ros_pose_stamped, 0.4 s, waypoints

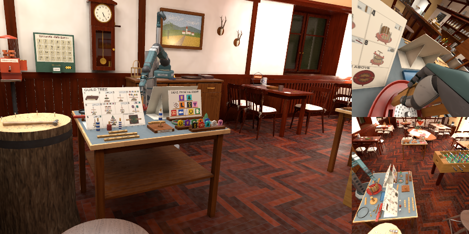R -5 -720 933, 5 0 -100, -17 -98 0, 16, tips 15 25 125, 15 69 126, 6 42 72. Base. Camera 534 -2891 1311, -11 96 -25, 99 12 5
pose: {position: {x: -0.0046, y: -0.7202, z: 0.9328}, orientation: {x: -0.996, y: 0.087, z: -0.023, w: 0.000}}
gripper: {position: 0.0155}
thumb: {thumb_x: 0.0152, thumb_y: 0.0251, thumb_z: 0.1246}
index: {index_x: 0.0151, index_y: 0.0692, index_z: 0.1256}
middle: {middle_x: 0.0064, middle_y: 0.0421, middle_z: 0.0715}
base: {forward: 0.0000, left: 0.0000, turn_left: 0.000}

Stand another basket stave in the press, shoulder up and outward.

pose: {position: {x: -0.0040, y: -0.7199, z: 0.9382}, orientation: {x: -0.996, y: 0.087, z: -0.023, w: 0.000}}
gripper: {position: 0.0157}
thumb: {thumb_x: 0.0154, thumb_y: 0.0253, thumb_z: 0.1245}
index: {index_x: 0.0150, index_y: 0.0688, index_z: 0.1256}
middle: {middle_x: 0.0064, middle_y: 0.0431, middle_z: 0.0733}
base: {forward: 0.0000, left: 0.0000, turn_left: -0.001}
